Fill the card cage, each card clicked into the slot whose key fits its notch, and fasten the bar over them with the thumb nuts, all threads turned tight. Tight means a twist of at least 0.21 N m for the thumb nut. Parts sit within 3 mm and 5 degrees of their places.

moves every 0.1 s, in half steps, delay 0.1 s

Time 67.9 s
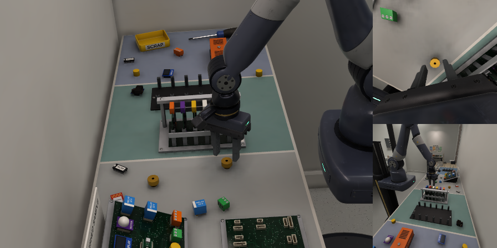C536 R511713497500600499414500552042e551581499

R503528501
R503518501500500500460
R501508502500500500460
R501500502500500500462
R502498499
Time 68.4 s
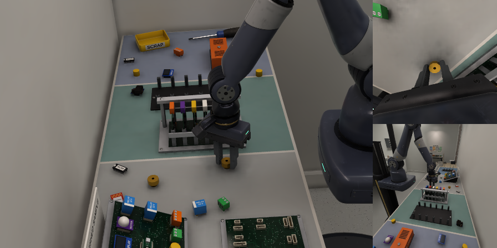C536 R511718497500600500414500552027e547583499

hold
hold
R501496502
R501484502
R501464502
R501432502
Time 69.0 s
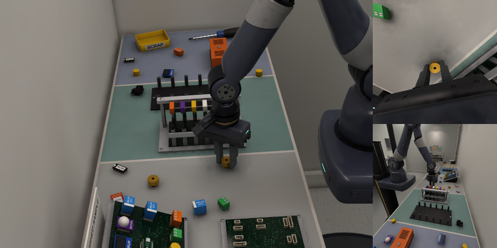C536 R511716497500600500414500552026e551581499

R503404501500498500500
R503388507500476500500
R505386518500452500500
R513414549500432500500
R519444581502418499500
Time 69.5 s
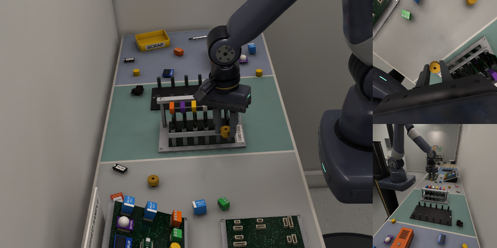C536 R512689500499600499404500529026e574571502

R523472603502412499500
R526492610502410499500
R526502610502412499500
R525504604502418499500
R521508586502434499500
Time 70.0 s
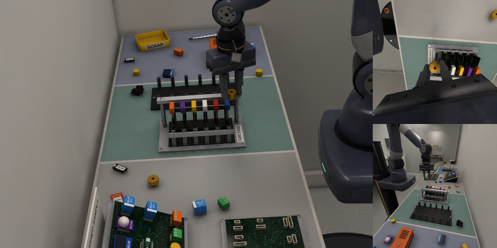C536 R518684527500600499414499450026e579570508

R516514569502452499500
R510520548500470500500
R506524526500486500500
R502520512503494501500
R503516503
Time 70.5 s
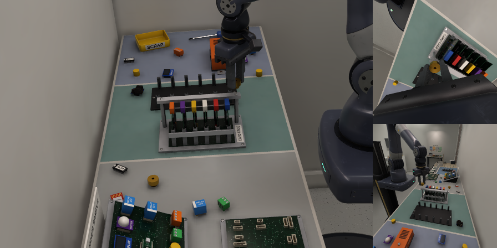C536 R521688541500600499435499424026e575571513

R502510499500500500500
R500506500
hold
hold
hold
